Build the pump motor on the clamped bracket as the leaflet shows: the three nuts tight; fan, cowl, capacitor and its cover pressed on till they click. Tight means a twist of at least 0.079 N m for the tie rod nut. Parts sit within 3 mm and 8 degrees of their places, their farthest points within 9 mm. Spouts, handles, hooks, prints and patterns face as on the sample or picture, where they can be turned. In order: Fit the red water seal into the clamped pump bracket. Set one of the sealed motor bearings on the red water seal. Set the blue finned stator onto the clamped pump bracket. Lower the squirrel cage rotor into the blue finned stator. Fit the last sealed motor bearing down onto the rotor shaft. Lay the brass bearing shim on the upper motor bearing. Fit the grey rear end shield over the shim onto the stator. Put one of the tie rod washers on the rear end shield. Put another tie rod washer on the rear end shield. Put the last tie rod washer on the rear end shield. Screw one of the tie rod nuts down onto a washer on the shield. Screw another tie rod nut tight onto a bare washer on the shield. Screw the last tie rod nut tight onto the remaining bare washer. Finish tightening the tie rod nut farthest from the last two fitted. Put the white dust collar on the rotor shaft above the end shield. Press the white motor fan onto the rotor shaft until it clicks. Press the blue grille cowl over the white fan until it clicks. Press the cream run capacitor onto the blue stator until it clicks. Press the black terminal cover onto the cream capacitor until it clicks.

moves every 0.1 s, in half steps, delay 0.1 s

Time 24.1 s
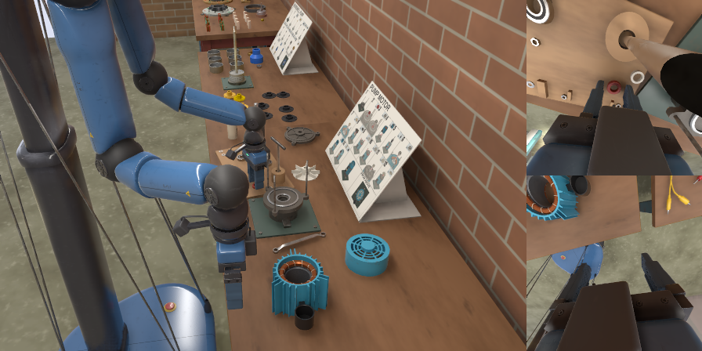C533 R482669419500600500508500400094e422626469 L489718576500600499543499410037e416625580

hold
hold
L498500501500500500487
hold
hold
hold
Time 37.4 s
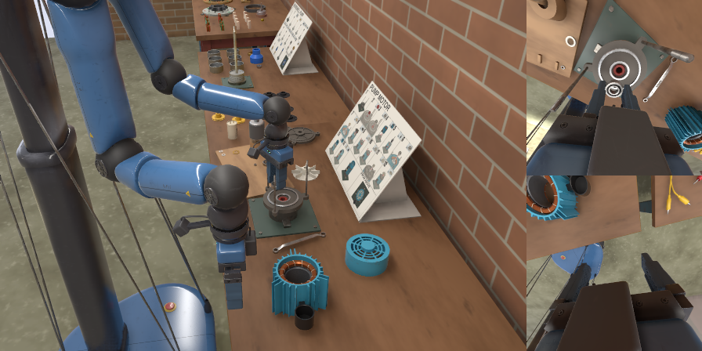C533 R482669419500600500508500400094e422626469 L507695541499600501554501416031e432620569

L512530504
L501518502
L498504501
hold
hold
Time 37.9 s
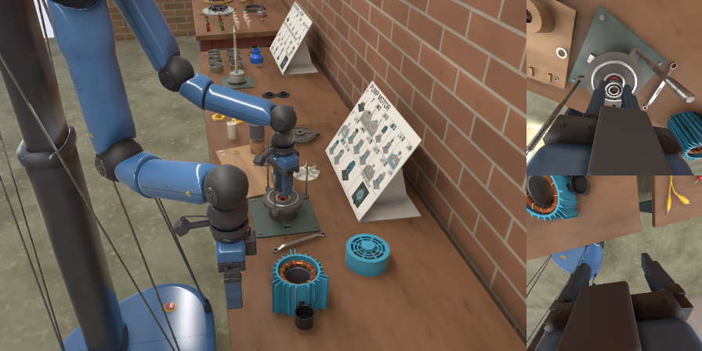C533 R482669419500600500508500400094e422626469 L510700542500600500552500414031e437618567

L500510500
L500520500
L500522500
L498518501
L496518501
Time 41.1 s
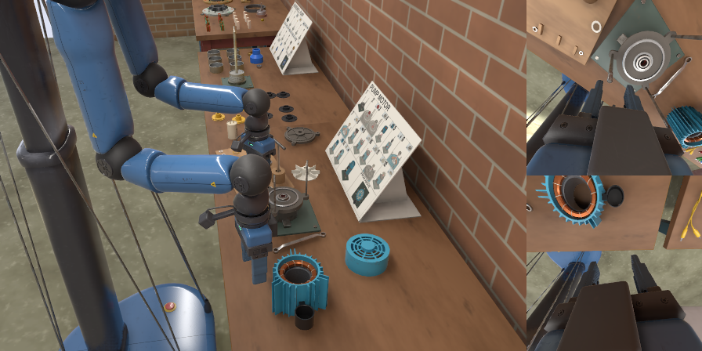C533 R492675437499600500535500406054e421626471 L490689548501600500569500427040e415625575

R546534579501464497500 L462498599501466502500
R544536578502466499500 L473500604501466502500
R542538574500466500500 L476502607500468500500
R536540561502474499500 L478504606500474500500
R526542548502484499500 L479506604502480499500
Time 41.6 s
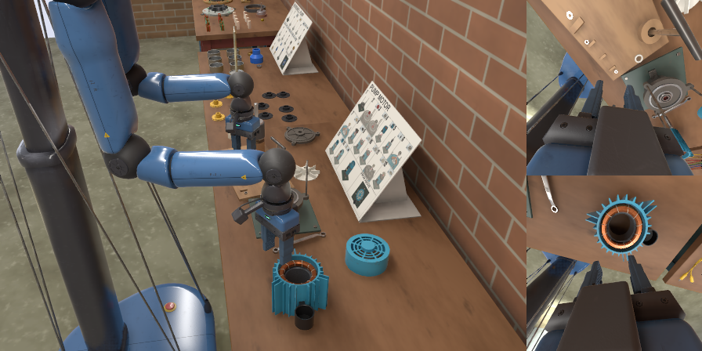C533 R505685458500600499564500423049e426626472 L480688575500600500588500452040e400626580

R516538526502492499500 L478508596
R506530511 L478508583
R501516502 L484512559
R500504500499500498500 L490514536
L496508517
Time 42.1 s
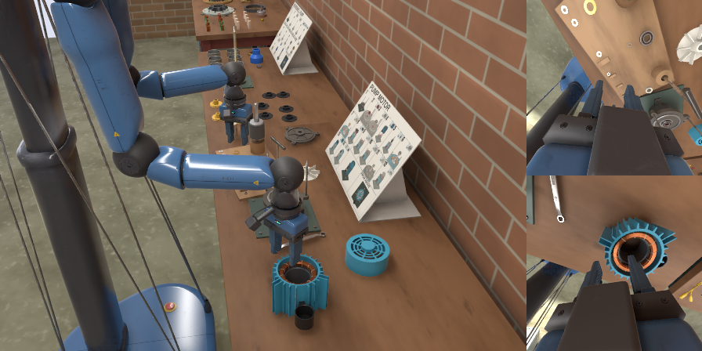C533 R508694465500600500570501428049e430625472 L475690598501600500592499460040e397626579

hold
hold
L500500500
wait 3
R498498501
hold
hold
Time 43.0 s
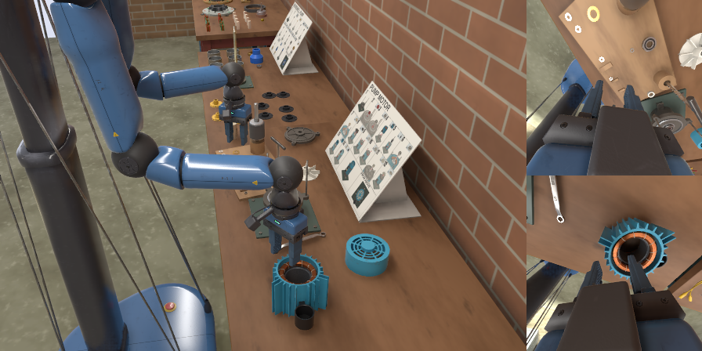C533 R508694465500600500570500428049e429625472 L474691601501600500592500460040e397626579

hold
R500514500500498500500
R500528500
R500536500
R500540500
R500540500
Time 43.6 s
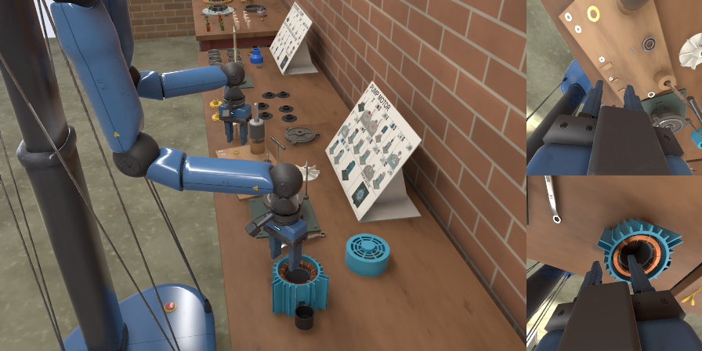C533 R508699465500600500571500429049e430625472 L474691601501600500592500460040e397626579

R500536500
R500528500
R500520500
hold
hold
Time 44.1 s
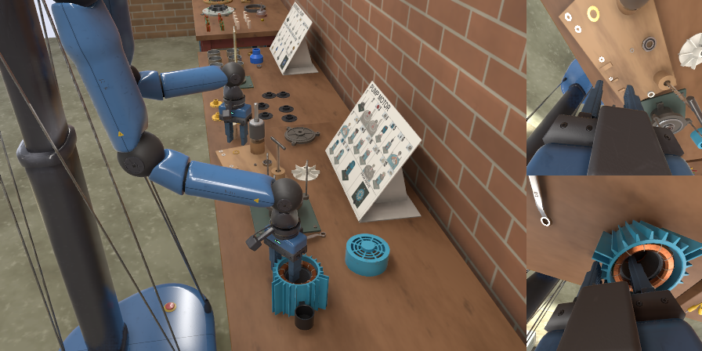C533 R508708465500600500571500429049e432625472 L474691601501600500592500460040e397626579

R498500501500500500473
R498500501
hold
hold
hold
hold
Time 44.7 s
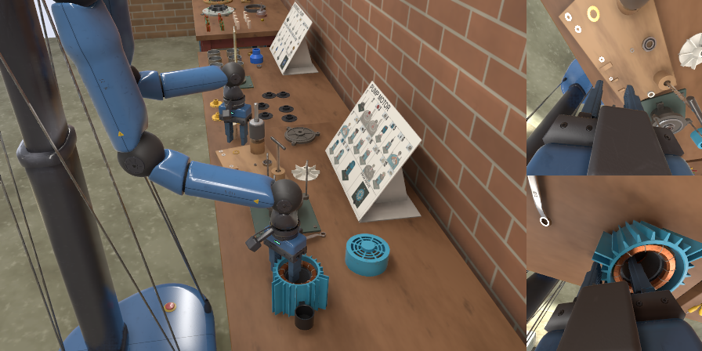C533 R508708465500600500571500429049e432625472 L474691601501600500592500460040e397626579

hold
hold
hold
hold
hold
hold
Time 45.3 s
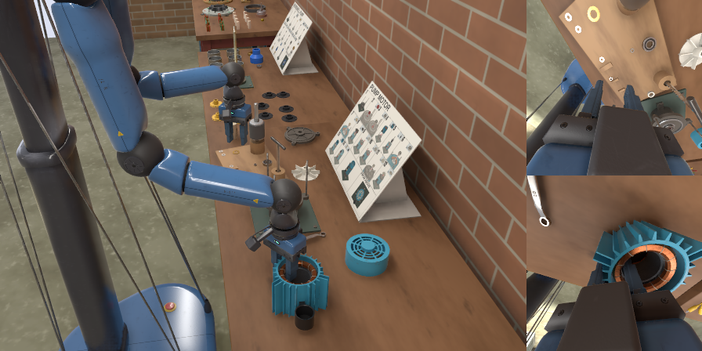C533 R508708466500600499570499429033e432625472 L474691601501600500592500460040e397626579

R500480500
R501458502503502501500
R506432511500516500500
R513412523495528493500
R511402541495532493500
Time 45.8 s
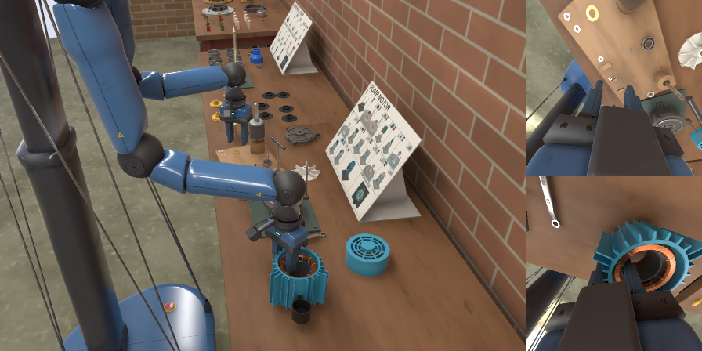C533 R508700467497600502564503423033e431625472 L475691600500600501592500460040e397626579

R512410555496534495500
R517424562496536495500
R518436566497534497500
R519438568495534498500
R518440570494534496500
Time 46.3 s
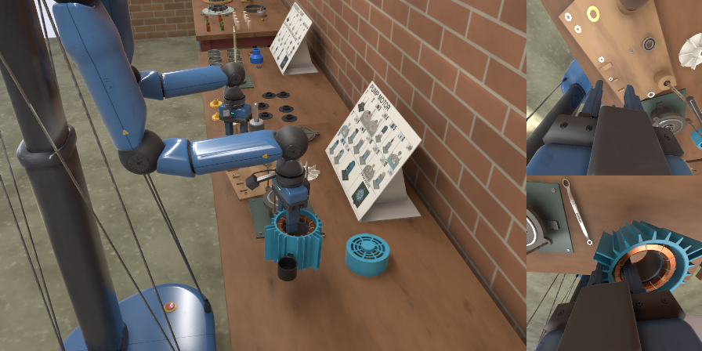C533 R511682483498600502535503406033e432625474 L474691601500600500592500460040e397626579

R516440573496536495500
R515440574496536495500
R514440572495534498500
R514440572495534498500
R516440571495534498500
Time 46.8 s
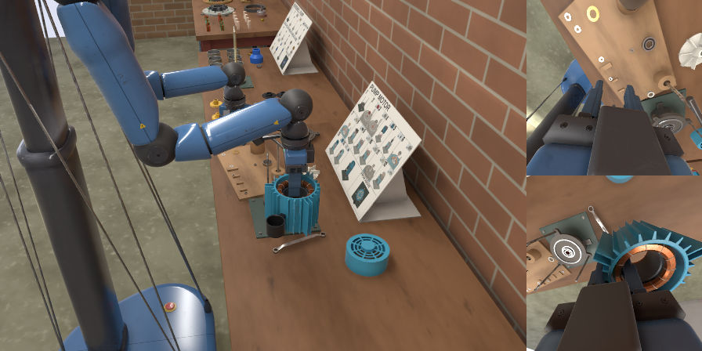C533 R515670503499600502500502400033e439623479 L474691601500600500592500460040e397626579

R514440572495534498500
R512442572496534500500
R508444574496534500500
R506448574496534500500
R503452578496534500500
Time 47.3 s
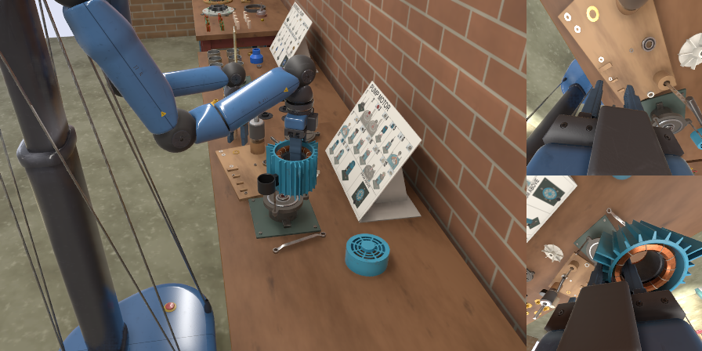C533 R519657524500600502466502406033e448620488 L474691601500600500592500460040e397626579

R498462580496534500500
R494474581494534502500
R490488576494532502500
R488498566496528501500
R490508542497520503500
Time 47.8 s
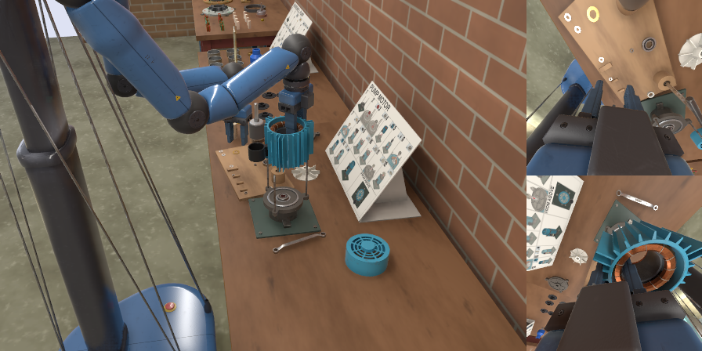C533 R518654546501600501437501422033e454614499 L474692601500600500592500460040e397626579

R494512517497510503500
R494504502
hold
hold
R497486499495500504500
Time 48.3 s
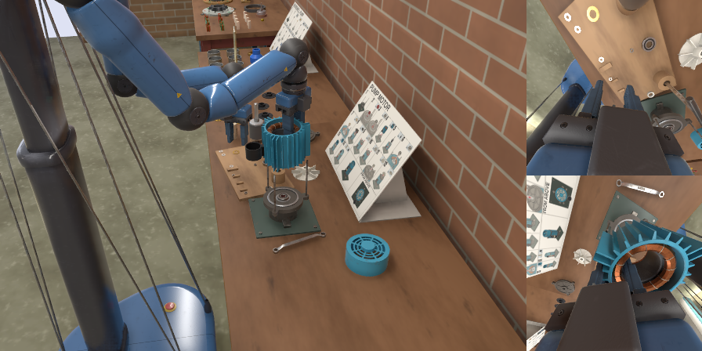C533 R517658550501600501432502427033e454613501 L474691601500600500592500460040e397626579

R497488499494502507500
hold
R496486500495500504500
R495488498
R495494498496500506500
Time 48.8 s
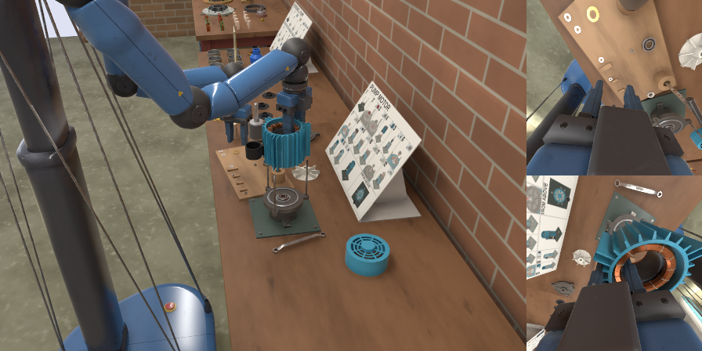C533 R517658550500600500431500428033e455613502 L474692601500600500592500460040e397626579

R494502496494500507500
R497504497
R496504500
R496502500
R495500498
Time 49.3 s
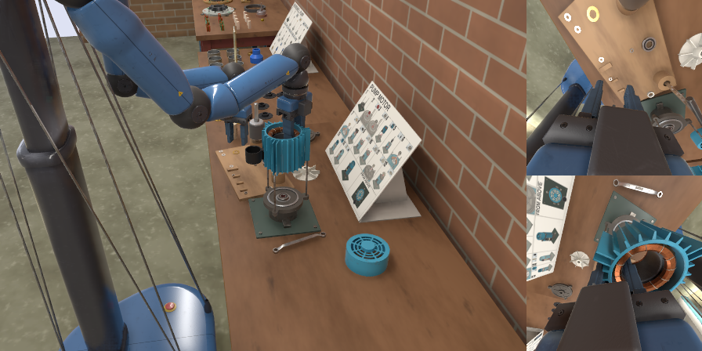C533 R517662550498600499431498428033e455613502 L474692601500600500592500460040e397626579

R497494497
hold
hold
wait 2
R495486498
R493486498
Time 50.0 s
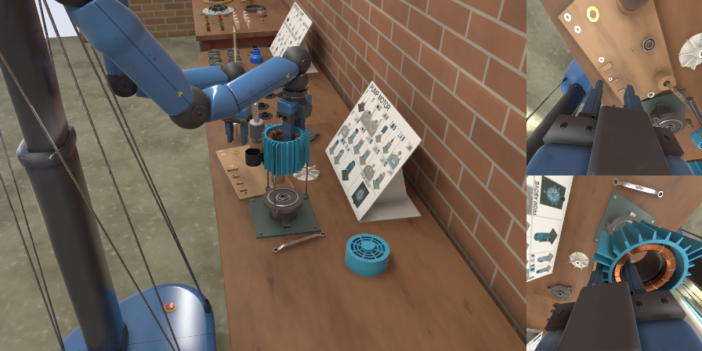C533 R517663550498600499431498428033e455613502 L474692601500600500592500460040e397626579

hold
hold
hold
R495504498
R495524498
R495536498
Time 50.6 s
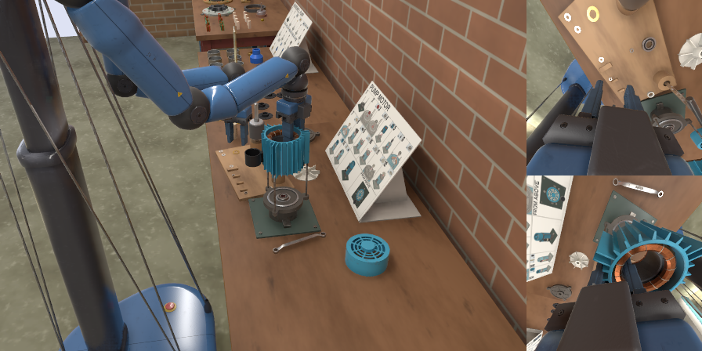C533 R517664550498600499431498427033e454613502 L474691601500600500592500460040e397626579

R497542499
R496552500
R495560498
R495556498
R495546498500500506500
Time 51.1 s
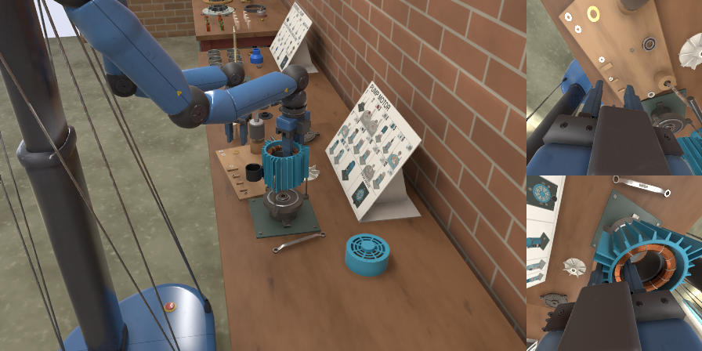C533 R517678550499600497431497428033e454613503 L474691601501600500592500460040e397626579

R496538500
R496532500
R496528500
R496524500
R495518498
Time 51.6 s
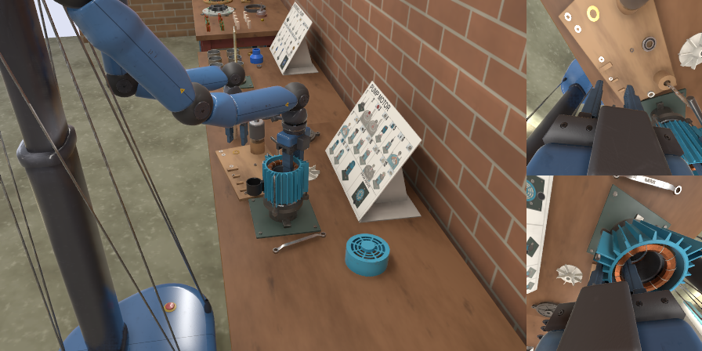C533 R517689550498600497431496427033e456611504 L474691600501600500592500460040e397626579

R495514498
R495514498
R493514498
R492516496
hold
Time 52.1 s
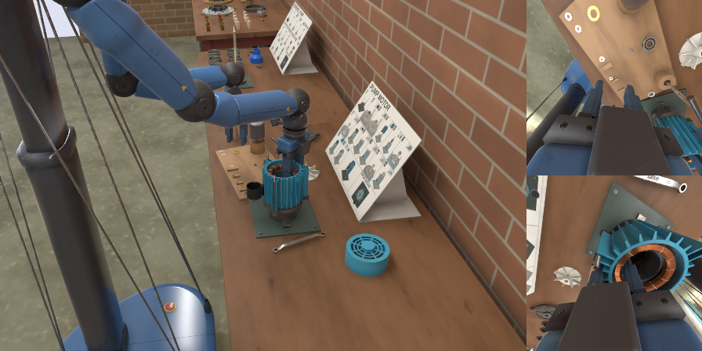C533 R517692550497600498431496427033e458610505 L474691600501600501592500460040e397626579

hold
R495506498
R496502500503500497513
R496498500
R496498500500500500500
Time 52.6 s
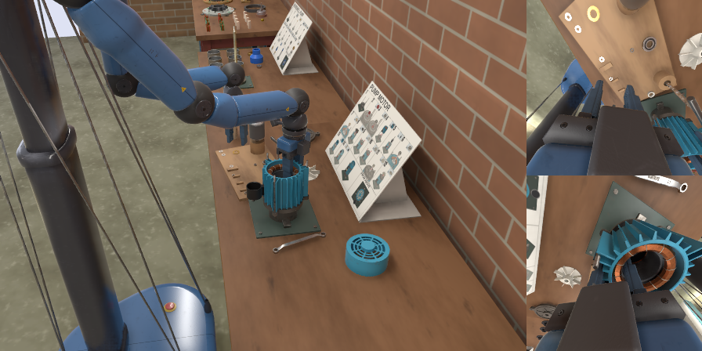C533 R517692550498600499431498427033e457611504 L474692601501600500592500460040e397626579

hold
R497498499
hold
hold
hold
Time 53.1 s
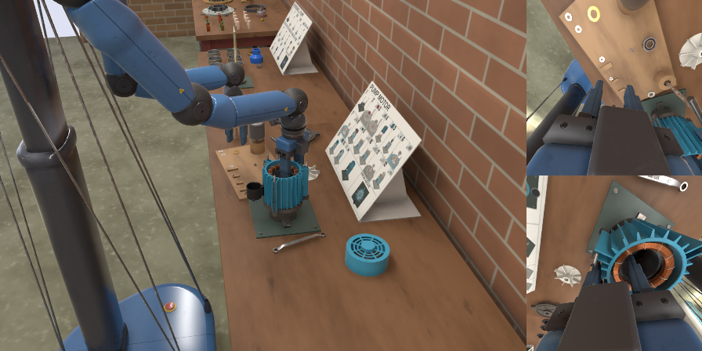C533 R516692550498600499431498427046e456612503 L474691601501600500592500460040e397626579

hold
hold
hold
hold
hold
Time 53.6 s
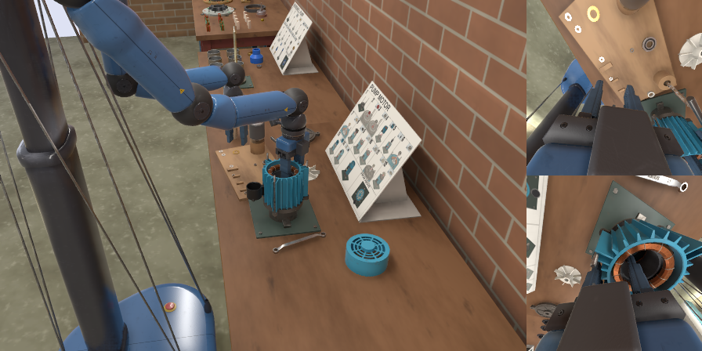C533 R516692549498600499431498427046e456612503 L474691601501600500592500460040e397626579

R503500501
hold
hold
hold
R500480500
